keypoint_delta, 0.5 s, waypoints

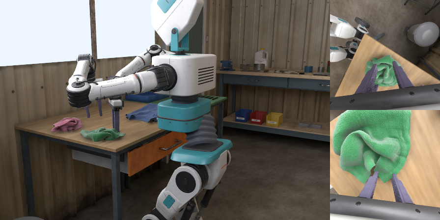R -266 483 1698, 0 100 0, -35 0 94, 42. L -338 357 1514, 9 99 15, -98 11 -15, 47. Base. Camera 1303, 0 22 98, 100 0 0

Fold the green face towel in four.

R501507500 L500500500500500500500500500 B500500500
